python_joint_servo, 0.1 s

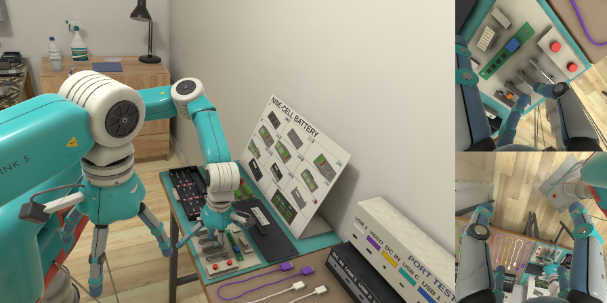R joints 151 75 -105 106 138 -99 -33, 345 -238 329, 0 0 -100, 0 100 0, 126, tips 0 -73 123, 72 0 123, 0 72 123, -72 0 123. L joints 110 33 -96 86 -69 73 7, 481 50 44, -1 0 -100, 46 -89 -1, 12, tips 0 13 123, 96 0 109, 0 -13 123, -96 0 109. Torso joints 306. Base. Camera 484 -544 699, 1 85 -53, 99 6 11
right.servo_j([2.634, 1.310, -1.825, 1.843, 2.415, -1.735, -0.584])
right.gripper.move(0.126)
right.move_thumb(0.000, -0.073, 0.123)
right.move_index(0.072, 0.000, 0.123)
right.move_middle(0.000, 0.072, 0.123)
right.move_ring(-0.072, 0.000, 0.123)
left.servo_j([1.925, 0.582, -1.683, 1.509, -1.211, 1.275, 0.126])
left.gripper.move(0.012)
left.move_thumb(0.000, 0.013, 0.123)
left.move_index(0.096, 0.000, 0.109)
left.move_middle(0.000, -0.013, 0.123)
left.move_ring(-0.096, 0.000, 0.109)
torso.move(0.306)
base.move(0.000, 0.000, 0.000)

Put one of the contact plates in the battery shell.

left.servo_j([1.904, 0.572, -1.693, 1.508, -1.231, 1.254, 0.131])
